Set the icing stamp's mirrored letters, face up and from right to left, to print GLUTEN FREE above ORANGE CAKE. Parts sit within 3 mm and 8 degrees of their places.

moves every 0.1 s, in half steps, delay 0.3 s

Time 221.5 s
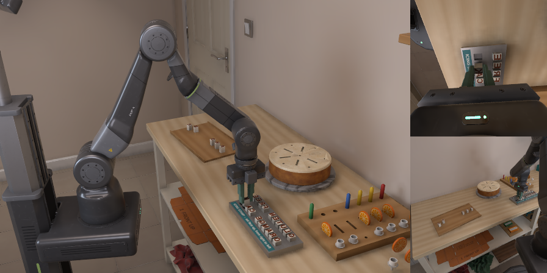C525 R525692533500600500593500536019e465563544

R497510500
R498510499
R498510499
R497508500
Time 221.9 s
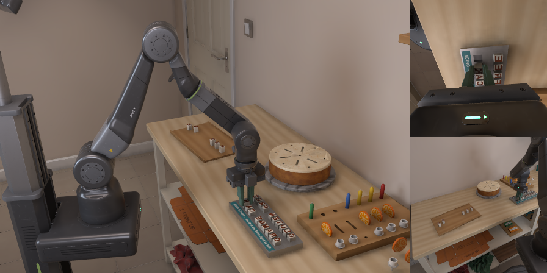C525 R525694534500600501593500536019e467564544

hold
hold
R498498499
hold
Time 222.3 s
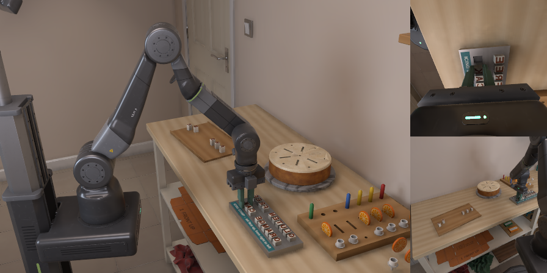C525 R525696534500600500593500536019e468565544

hold
hold
R499500502500500500510
R499500502500500500508
